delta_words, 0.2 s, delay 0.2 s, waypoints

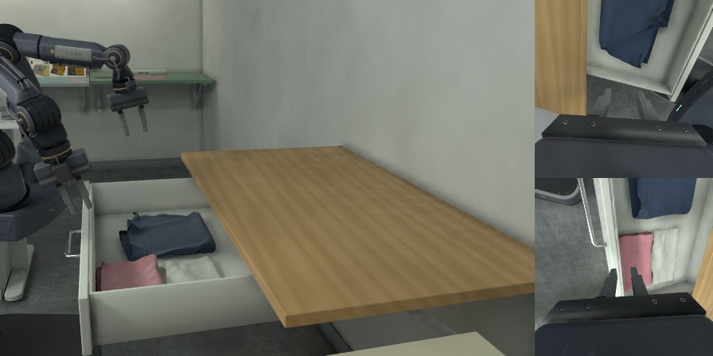R -414 425 1186, 30 95 10, 91 -31 29, 24. L -392 343 1655, 20 98 6, -90 21 -38, 45. Base. Camera 1354, 1 28 96, 100 -3 0

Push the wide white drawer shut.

R left 28 down 32 near 23 tipaway 0 close 14 L right 0 tipaway 0 B500499500
